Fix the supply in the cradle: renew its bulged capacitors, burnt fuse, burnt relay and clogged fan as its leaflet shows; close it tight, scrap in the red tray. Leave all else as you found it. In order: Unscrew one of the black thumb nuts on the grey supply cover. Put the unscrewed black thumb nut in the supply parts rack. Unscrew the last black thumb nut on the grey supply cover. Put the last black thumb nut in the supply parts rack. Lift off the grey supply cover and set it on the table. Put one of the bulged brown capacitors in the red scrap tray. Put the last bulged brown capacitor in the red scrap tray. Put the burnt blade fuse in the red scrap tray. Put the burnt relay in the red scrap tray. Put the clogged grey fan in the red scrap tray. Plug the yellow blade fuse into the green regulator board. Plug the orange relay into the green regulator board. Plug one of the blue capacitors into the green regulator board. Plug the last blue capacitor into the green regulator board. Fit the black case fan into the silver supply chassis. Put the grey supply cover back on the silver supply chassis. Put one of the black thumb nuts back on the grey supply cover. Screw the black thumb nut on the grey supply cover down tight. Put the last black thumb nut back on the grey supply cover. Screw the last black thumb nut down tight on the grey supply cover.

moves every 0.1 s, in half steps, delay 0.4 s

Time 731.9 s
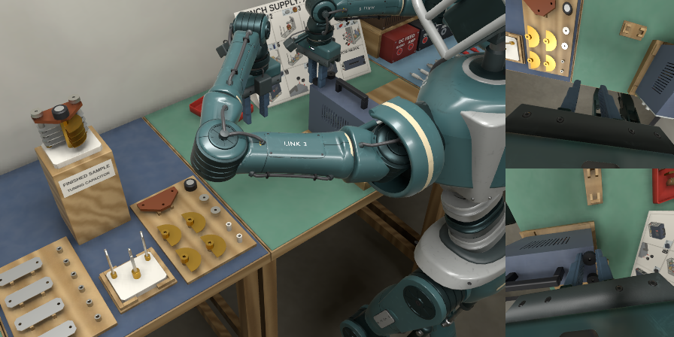C542 R531709562500600502436499577022e604660574 L490688499500600500582500557034e476650428

R500500500500500500513
hold
hold
R500498500
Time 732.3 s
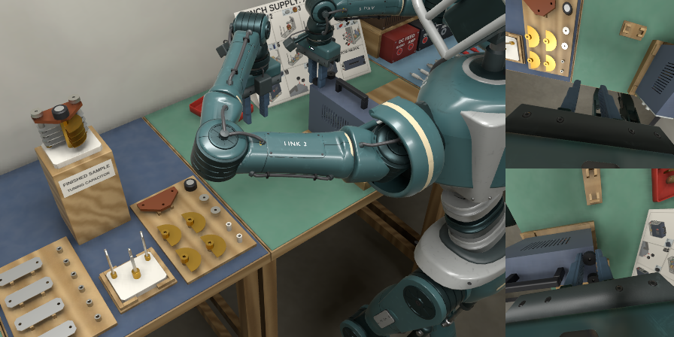C542 R531709562500600502437499578028e604660574 L490688499500600500582500557034e476650428

R502488501
R502476501
R500462500
R500452500500500500505
R511446502
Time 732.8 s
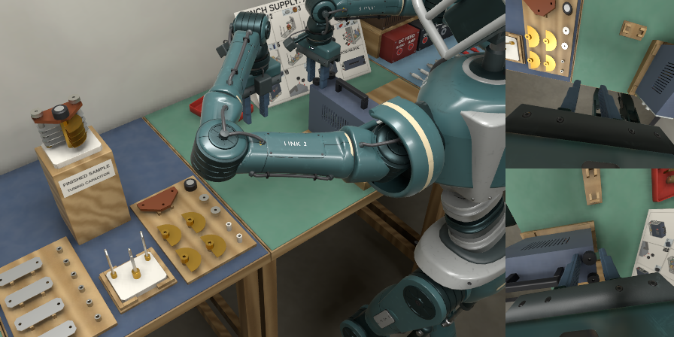C542 R531708562500600502437499577035e604659574 L490688499500600500582500557034e476650428

R527442504500500500504
R549448510e545460516
R564456513500500500504e563456522
R574464517500498500500e574456520
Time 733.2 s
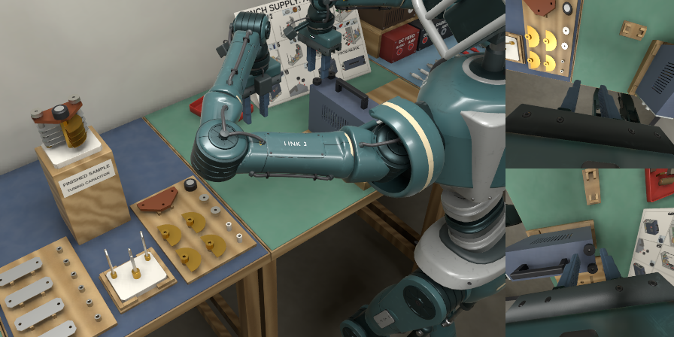C542 R532698562500600501437499577040e605654573 L490688499500600500582500557034e476650428

R577468519500494500500
R580482521498486499500
R582494522498478499505
R580498521498474499500
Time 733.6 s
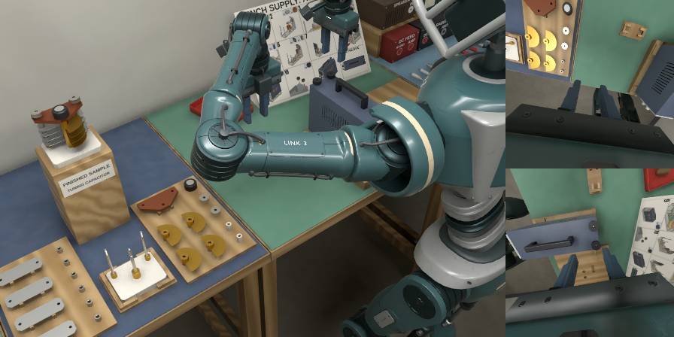C542 R545688565500600502436498577046e617645577 L490688499500600500582500557034e476650427

R578496517498474499500
R579496516499474497500e576504506
R581498517501472498505
R583500521500472500500
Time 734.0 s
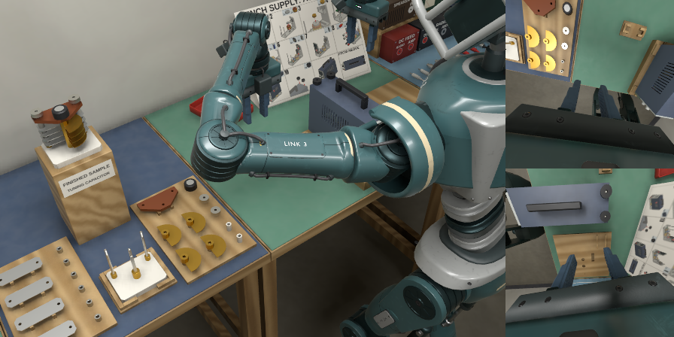C542 R562685570499600501426499567051e635646582 L490688499500600500582500557034e476651428

R585502522498474499500
R580502521498476499500
R571498520498476499504
R562498516499480497500
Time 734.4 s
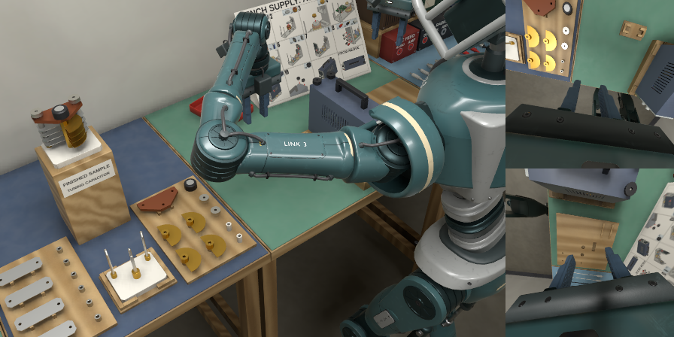C542 R578684573499600502415499552056e648647583 L490688499500600500582500557034e476651428

R551498514501484498500
R538498509500488500500
R524498507498492499500
R512500504
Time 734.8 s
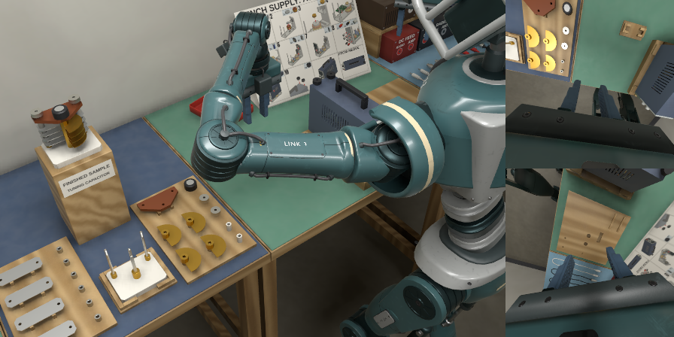C542 R596684578500600500406499534060e668652580 L490688499500600500582500557034e476651428

R504500501500498500500
hold
hold
hold
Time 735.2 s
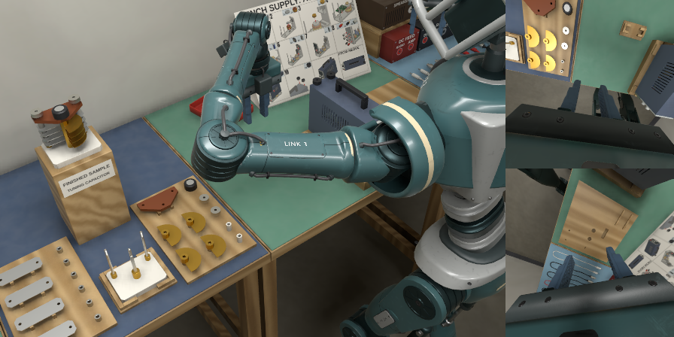C542 R602684580500600500404500527060e673653579 L490688499500600500582500557034e476651428

hold
hold
hold
hold
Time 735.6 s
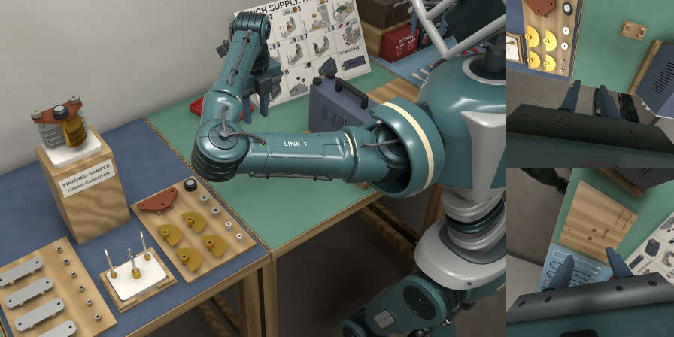C542 R602684580500600500404500527060e673654579 L490688499500600500582500557034e476651428

hold
hold
hold
hold
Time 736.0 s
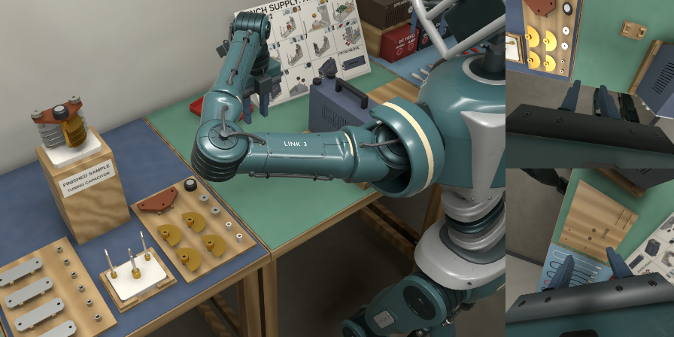C542 R602684580500600500404500527060e673653579 L490688499500600500582500557034e476651428

hold
hold
hold
hold
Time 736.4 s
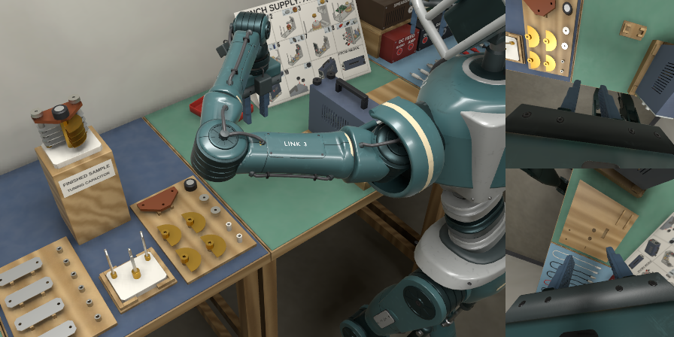C542 R602684580500600500404500527060e673653579 L490688499500600500582500557034e476651428

done
